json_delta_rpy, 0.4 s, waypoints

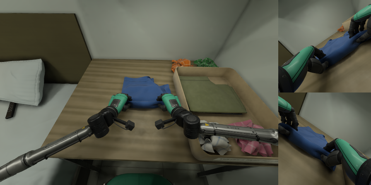R 476 -110 804, 44 20 -87, 87 11 47, 3, tips 18 43 122, 22 62 126, 4 61 125, -13 58 123, -28 57 109. L 475 56 804, 43 -24 -87, -86 18 -47, 2, tips 20 -45 120, 23 -64 126, 5 -61 126, -13 -56 122, -27 -57 109. Base. Head 0 40. Camera 148 0 1270, 66 0 -75, 0 -100 0

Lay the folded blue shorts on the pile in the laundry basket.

{"right": {"position": {"x": 3.0, "y": -0.1, "z": 19.6}, "rotation": {"roll": 0.0, "pitch": 0.2, "yaw": -0.1}, "grip": 0.00, "thumb": {"thumb_x": 1.8, "thumb_y": 28.6, "thumb_z": -15.6}, "index": {"index_x": -2.1, "index_y": -21.8, "index_z": -9.1}, "middle": {"middle_x": 0.3, "middle_y": -10.1, "middle_z": -4.5}, "ring": {"ring_x": 0.3, "ring_y": -3.0, "ring_z": -1.0}, "little": {"little_x": -0.2, "little_y": 0.5, "little_z": 0.0}}, "left": {"position": {"x": 4.1, "y": 1.7, "z": 19.9}, "rotation": {"roll": 0.1, "pitch": 0.1, "yaw": 0.1}, "grip": 0.00, "thumb": {"thumb_x": 0.0, "thumb_y": -24.5, "thumb_z": -13.6}, "index": {"index_x": -2.9, "index_y": 24.5, "index_z": -9.7}, "middle": {"middle_x": -0.2, "middle_y": 10.5, "middle_z": -4.5}, "ring": {"ring_x": 0.2, "ring_y": 1.2, "ring_z": -0.6}, "little": {"little_x": 0.0, "little_y": 0.5, "little_z": 0.0}}, "head": {"pan": -0.1, "tilt": 0.0}}
